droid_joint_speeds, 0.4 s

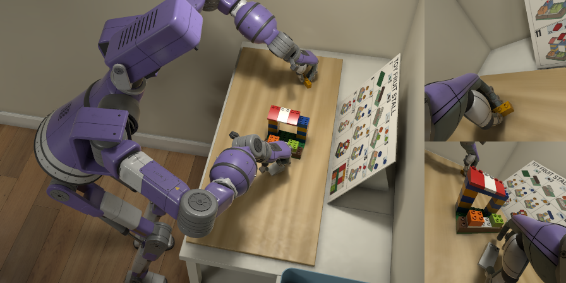R joints 118 40 -102 113 50 -48 53, 526 -30 43, 5 4 -100, 81 59 6, 38, tips 15 11 114, 15 84 115, 6 44 74, -10 40 66. L joints 133 54 -124 89 57 -56 85, 618 363 33, 0 0 -100, -83 -55 0, 10, tips 15 -34 124, 25 -58 126, 6 -60 125, -10 -43 55. Torso joints 354. Base. Camera 507 -1076 1498, -10 61 -79, 99 10 -5

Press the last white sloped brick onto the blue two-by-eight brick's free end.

[-0.11, -0.03, -0.01, -0.05, -0.13, 0.00, 0.06, 0.60, 0.000, 0.000, 0.000, 0.000, 0.000, 0.000, 0.000, 0.000, 0.000, 0.000, 0.000, 0.000, 0.00, 0.00, 0.00, 0.00, 0.00, 0.00, 0.00, 1.00, 0.000, 0.000, 0.000, 0.000, 0.000, 0.000, 0.000, 0.000, 0.000, 0.000, 0.000, 0.000, 0.000, 0.000, 0.000, 0.000]
